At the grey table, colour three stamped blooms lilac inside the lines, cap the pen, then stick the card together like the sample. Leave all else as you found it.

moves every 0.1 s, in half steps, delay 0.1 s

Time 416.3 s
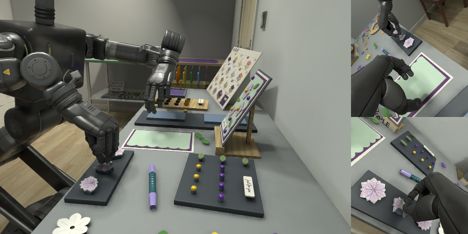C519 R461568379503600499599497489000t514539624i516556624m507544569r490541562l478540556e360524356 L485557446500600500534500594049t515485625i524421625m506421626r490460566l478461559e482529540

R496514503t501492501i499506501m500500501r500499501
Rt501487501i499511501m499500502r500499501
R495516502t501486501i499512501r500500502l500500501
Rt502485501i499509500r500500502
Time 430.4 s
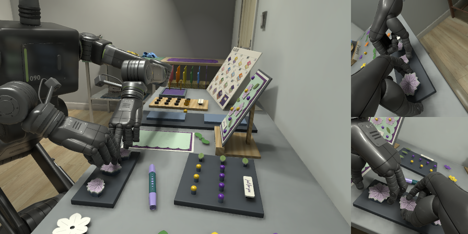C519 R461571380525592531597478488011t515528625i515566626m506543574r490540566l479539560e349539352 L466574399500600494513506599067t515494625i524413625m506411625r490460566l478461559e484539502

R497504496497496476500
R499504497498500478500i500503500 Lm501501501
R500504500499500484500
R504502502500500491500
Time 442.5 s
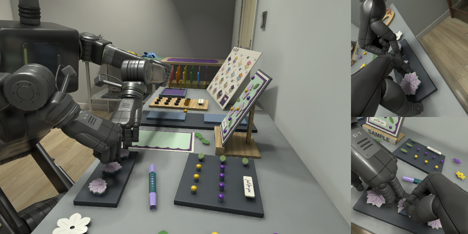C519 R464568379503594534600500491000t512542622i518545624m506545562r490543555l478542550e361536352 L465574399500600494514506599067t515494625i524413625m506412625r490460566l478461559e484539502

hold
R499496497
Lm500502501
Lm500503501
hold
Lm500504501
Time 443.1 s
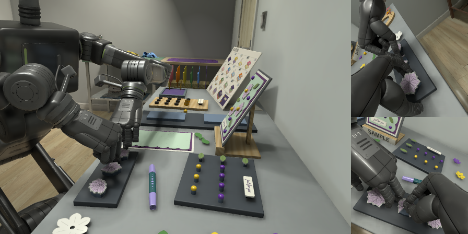C519 R464568379503594534600500491000t510543622i518546624m506545562r490543555l478542550e361536352 L465574399500600494514506599068t515494625i524413625m506411625r490460566l478461559e484539502

hold
R499496497t509527487 Lm500505501
R498496495
hold
Lm500506501
hold
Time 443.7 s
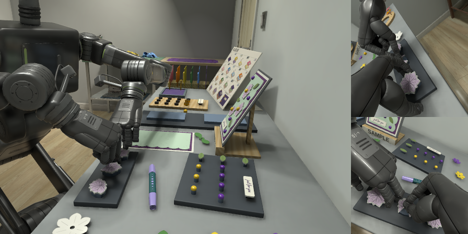C519 R464568379503594534600500492000t509543622i518546624m506545562r490543555l478542550e361536352 L465574399500600494513506599068t515494625i524413625m506410625r490460566l478461559e484539502

Lm500507501
hold
Lm500508501
R499498497t508519491i504476486 Lm500508500
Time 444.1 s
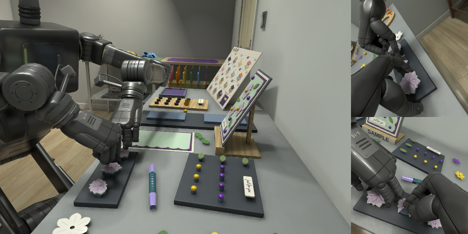C519 R464568378503594534600500492000t509544622i518546624m506545562r490543555l478542550e361536352 L465574399500600494513506599068t515494625i524413625m506410626r490460566l478461559e484539502

R498500499t507513495i503482491 Lm500509500
Rt507509497i502486493
Rt507506499i502489495 Lm500509500
R500504500t506504499i501491496 Lm500509500
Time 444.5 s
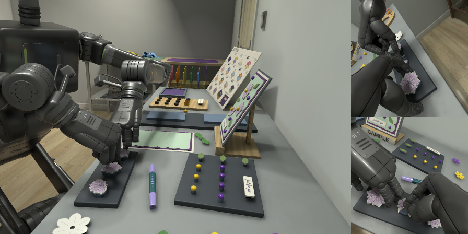C519 R464568378503594534600500491000t509543622i518546624m506545562r490543555l478542550e361536352 L465574399500600494513506599068t515494625i524413625m506411626r490460566l478461559e484539502

Rt506504499i502493497 Lm500510500
Rt504503500i501494498m500500501r500500501l500500501
Rt504502499i501496498
Rt502502500m500499502r500500502l501499502 Lm500509500
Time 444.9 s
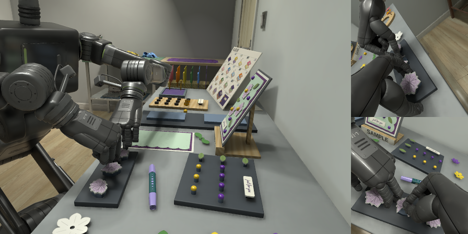C519 R464568378503594534600499491000t512541623i518545624m506545563r490543556l478542551e361536352 L465574399500600494513506599067t515494625i524413625m506412625r490460566l478461559e484539502

Ri500497499m500499502
Rt502502500m500499503r500499502l501499502
Rt501501500i500498500m500500501 Lm500509500
R499502502i500499500m500500499r500500499l500500499
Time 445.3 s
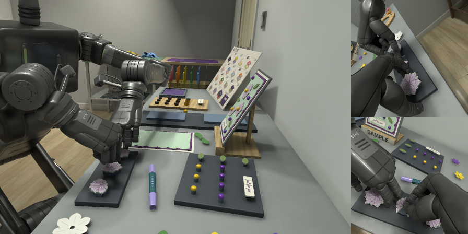C519 R464568378503594534600499491000t512541623i518545624m506544565r490542558l478541553e361536352 L465574399500600494513506599067t515494625i524413625m506412625r490460566l478461559e484539502

R499500502t500499500i500501500
R499498502t500499500i500502500
R499496502t500498499i500503500
R499494502t500498499i500504500
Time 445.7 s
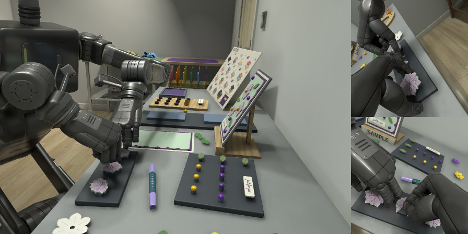C519 R464568378503594534600500491000t513538624i518545623m506544564r490542557l478541552e362536352 L465574399500600494513506599066t515494625i524413625m506414625r490460566l478461559e484539502

R499492502499498497500t500495500i499509501m500500501r500500501l500500501 Lm500507500
R498490504498496486500t501488501i498517502m500500505r500498503
R498492504498492474500t502487501i498519502m500501505r500499506l501498505
R492500503499494468500t502492500i498514501m500500504l500499504 Lm500505501
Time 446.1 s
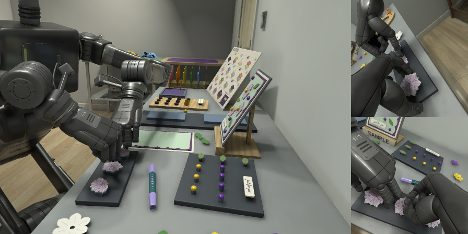C519 R464566378508594533600494493005t513530624i517558625m506544567r490541559l478541553e358537352 L465574399500600494514506599066t515494625i524413625m506415625r490460566l478461559e484539502

R486504502500496466500t502497500i499508500m500500502r500500503
R483508502500500466500t501499500i499503500m500500502r500500502l500500502
R485512503498500465500m500500502r500500502 Lm500504501
R488516505497500471500m500500502r500500502l501500502e455512504 Lm500503501
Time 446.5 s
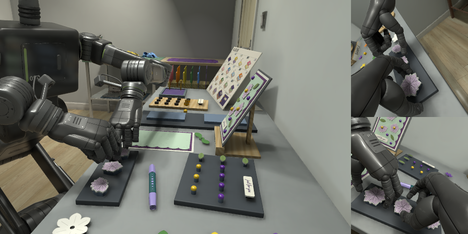C519 R462567378530590533595470496017t515525624i515569625m506544570r490541563l478540557e347541353 L465574399500600494513506599065t515494625i524413625m506415625r490460566l478461559e484539502

R494516503499500477500m500500502r500500502 Lm500502501
R498514504m500500502l500500502
R501512503m500500502 Lm500501501
R504506502l500499501 Lm500500501
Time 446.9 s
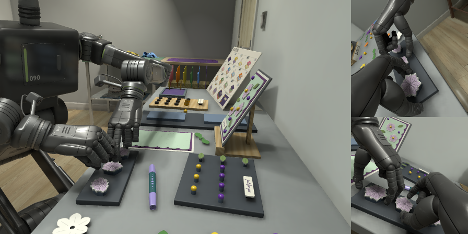C519 R461571378541585532590458496017t515524624i515569625m506544572r490541565l478540559e342543353 L465574399500600494513506599065t515494625i524413625m506415625r490460566l478461559e484539502

R505502503m500500502
R505500503 Lm500499501
hold
R504500502 Lm501498501
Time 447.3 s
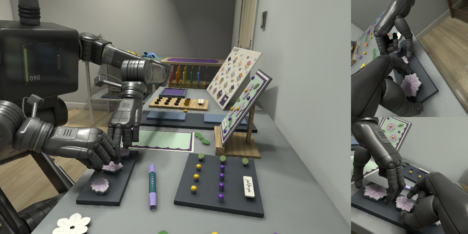C519 R462571378541585532591458496017t515524624i515569625m506544574r490541566l478539560e343543353 L465574399500600494513506599065t515494625i524413625m506415625r490460566l478461559e484539502

hold
Rt500500501 Lm501497502
hold
Lm500496502
R501500503
R501500507 Lm500495502
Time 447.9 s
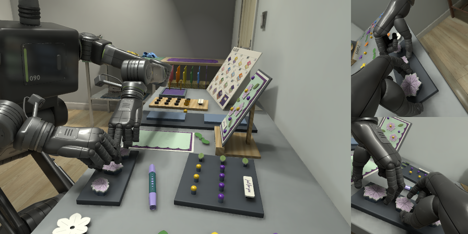C519 R462571378541585532591458496017t515524625i515569625m506544574r490541566l478539560e344543353 L466574399500600494513506599065t515494625i524413625m506415625r490460566l478461559e484539502

R502500510
R503502508 Lm501494502
R502500505t501500500
R503498504
R503494504 Lm501493501
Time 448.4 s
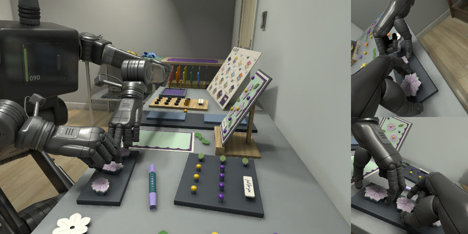C519 R462571379541585532591458496017t514524625i515569625m506544574r490541566l478539560e344543353 L466574399500600494513506599065t515494625i524413625m506415625r490460566l478461559e484539502

R503492504
R503490504t503501499 Lm501492501
R503488504
R505488503 Lm500492502
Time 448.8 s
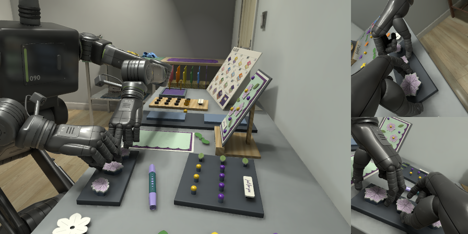C519 R463570379541585532591458496019t514522625i515569625m506544574r490541566l478539560e344543353 L466574399500600494513506599066t515494625i524413625m506414625r490460566l478461559e484539502

R505490503t503504499
R505492503
R505494503t502505500 Lm501492502
hold
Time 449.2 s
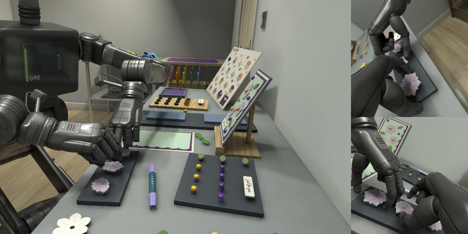C519 R464568379541585532591458496018t515523624i515569625m506544574r490541566l478539560e345543353 L466574399500600494513506599066t515494625i524413625m506413625r490460566l478461559e484539502

R504500502500498500500 Lm501492502
hold
R503500504
Lm501492501
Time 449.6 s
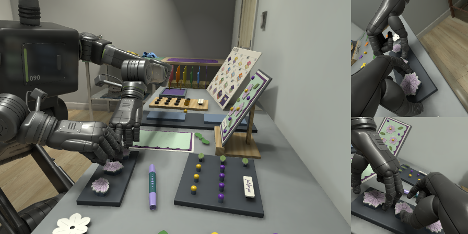C519 R464568379541585533591458497016t516526624i515569625m506544574r490541566l478539560e346543353 L466574399500600494513506599067t515494625i524413625m506413625r490460566l478461559e484539502

hold
R498502504
R495504504t501497501i500503500
R494506503500500504500t501496501
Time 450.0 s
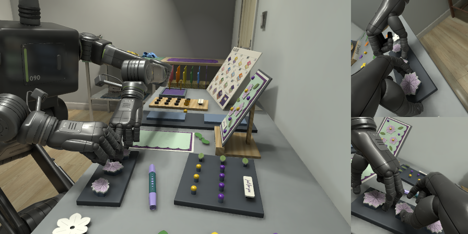C519 R464568379541585533591458497016t515526624i515569625m506544574r490541566l478539560e345543353 L466574399500600494513506599067t515494625i524413625m506412625r490460566l478461559e484539502

R496506503501500512500t501495501i500503500
R501504503502500519500t501493500i499504500
R503502504501500523500t501496500i499502500
R504502502501500525500t502491499i500506500 Lm501494502
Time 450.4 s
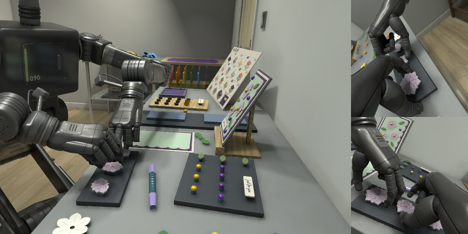C519 R463570379533588533594467497024t515520625i515573625m506544575r490541566l478539560e349542353 L466574399500600494513506599067t515494625i524413625m506411625r490460566l478461559e484539502

R504500500499500524500t500498499i500502500
R506502501500500522500t499495500i500506500 Lm501495502
R509502500501500521500t499499500i500502500 Lm501496502
R509502500501500521500t499494500i500507500
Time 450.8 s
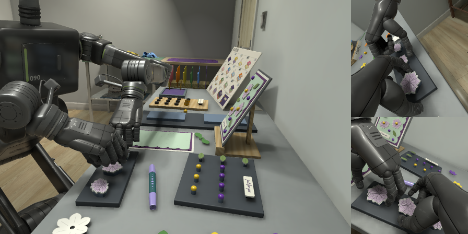C519 R464571379517593534598483497031t515515624i515578625m506544575r490541566l478539560e356540353 L466574399500600494513506599068t515494625i524413625m507410626r490460566l478461559e484539502

R511502501502500519500t500499500i500502500
R511504501500502518500t500494500i500507500 Lm500497501
R511506501499500515500t500498500i500502500
R511504501499500515500t500493500i500507500 Lm500498501
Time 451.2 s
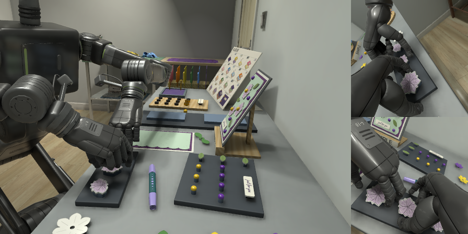C519 R466572379505594534600496496038t515510624i515584625m506544575r490541566l478539560e363538353 L466574399500600494513506599068t515494625i524413625m507410626r490460566l478461559e484539502

R511504501502500514500t500498500i500501500
R511504501501500512500t500493500i500506500 Lm500499501
R509508500499500511500t500498500i500502500 Lm500500501
R510506503t500493500i500507500
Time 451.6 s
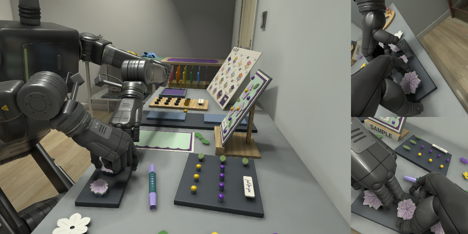C519 R467573379496594535600505496046t515505624i515589625m506544575r490541566l478539560e368538354 L466574399500600494513506599068t515494625i524413625m507410626r490460566l478461559e484539502

R511504501 Lm500501501
R508502502
R506500501
Lm500502501
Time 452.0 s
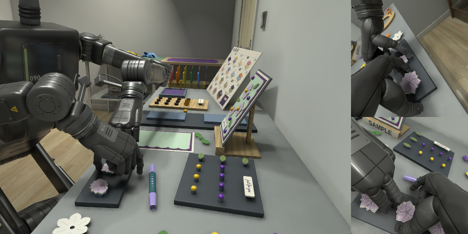C519 R469574379495594534600507496054t515500624i515594625m506544575r490541566l478539560e370538355 L466574399500600494513506599068t515494625i524413625m506410625r490460566l478461559e484539502

hold
Lm500503501
hold
hold
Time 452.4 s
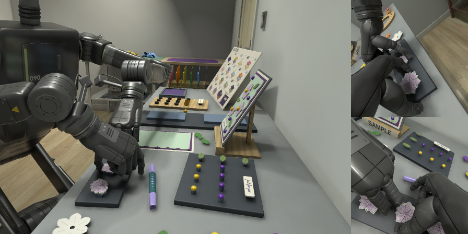C519 R470574379495594534600507496055t515499624i515594625m506544575r490541566l478539560e371538355 L466574399500600494513506599068t515494625i524413625m506411625r490460566l478461559e484539502

Lm500504501
hold
R497498501 Lm500504500
hold
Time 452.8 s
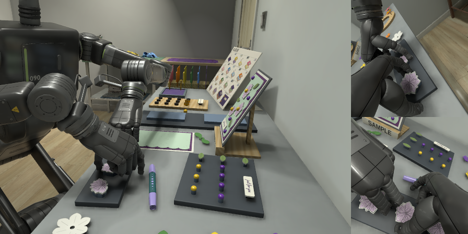C519 R469574379495594534600507496055t515499624i515594625m506544575r490541566l478539560e370538355 L466574399500600494513506599067t515494625i524413625m506411625r490460566l478461559e484539502

Lm500504500
Lm500504501
Lm500504501
Li500499500
R500498500 Lm500505501
R502498496
R503500495
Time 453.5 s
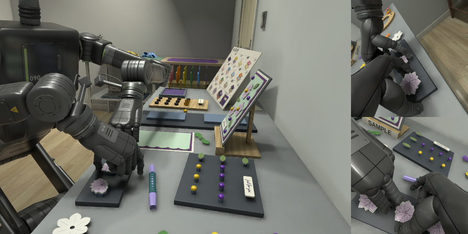C519 R469574378495594534600507496055t515499624i515594625m506544575r490541566l478539560e370538355 L466574399500600494513506599067t515494625i524413625m506412625r490460566l478461559e484539502

R504500497
R504498502
R504496502
R504492502
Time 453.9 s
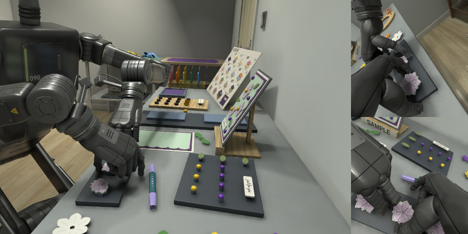C519 R470574378495594534600507496056t515498624i515594625m506544575r490541566l478539560e371538355 L466574399500600494513506599067t515494625i524412625m506413625r490460566l478461559e484539502

R502488501499500497500t499502500
R501486503500500496500
R501488503501500494500t499503500
R501488503500500496500t500503501 Lm500503501
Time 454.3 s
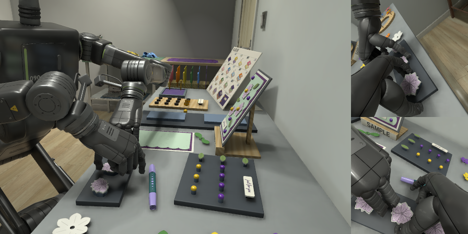C519 R470572378497594534600504496056t514498624i515594625m506544575r490541566l478539560e370538355 L466574399500600494513506599066t515494625i524412625m506414625r490460566l478461559e484539502

R504488502500500496500e497492496
R505488503500500496500t501503501 Lm501502501
R504490502500500496500t501504500
R504492502500500496500 Lm501501501
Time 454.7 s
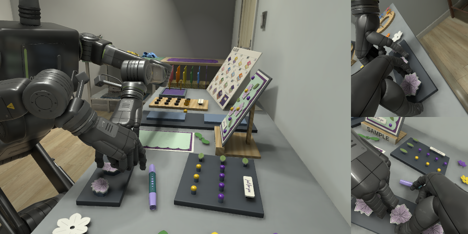C519 R471571378500594534600502496056t514498624i515594625m506544575r490541566l478539560e370537354 L466574399500600494513506599066t515494625i524412625m506414625r490460566l478461559e484539502

Rt501504500
R501498503t501503500
Lm500500502
hold
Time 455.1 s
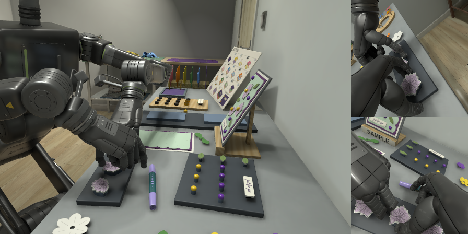C519 R471570378501594535600500496054t515500624i515594625m506544575r490541566l478539560e369537354 L466574399500600494513506599066t515494625i524412625m506414625r490460566l478461559e484539502

Ri500498500
R498496504499500497500t500506501i500496501m500500499 Lm500499501
R495496504498500495500t500511501i500491501m500500497r500500498l501501498
R494496503499500493500t501515501i501488501r500500497 Lm501498501
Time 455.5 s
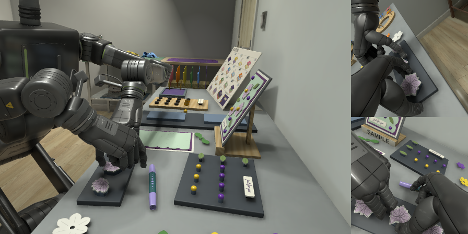C519 R471570378502594534600499497051t514501624i515592626m506544574r490541566l478539560e368537354 L466574399500600494513506599066t515494625i524412625m506414625r490460566l478461559e484539502

R492498503499500493500t501511500i501493500m500500497l501501497
R494498503500500491500t501511500i501494500m500500497r500500497l501500497
R494498503500500491500t500503500i500501500m500500497r500500497 Lm501497501
R494498503499500493500t501505500i500498500m500500497l500500498
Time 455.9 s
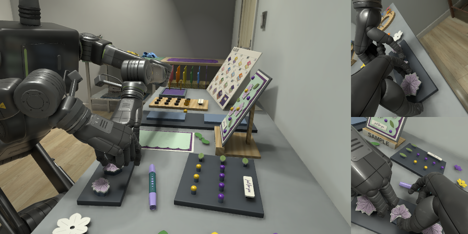C519 R470569378507594534600493497036t515512625i516581626m506544570r490541562l479540556e365538353 L466574399500600494513506599066t515494625i524412625m506414625r490460566l478461559e484539502

R495498502499500493500t501500500i500502500m500500497r500500497l500500498
R494498503499500493500t501504500i500498500m500500497l500500498
R494498503500500491500t501500500i500501500m500500497r500501497l500501498 Lm500497502
R492498503500500491500t501504500i500498500m500500497l500501498 Lm500496502
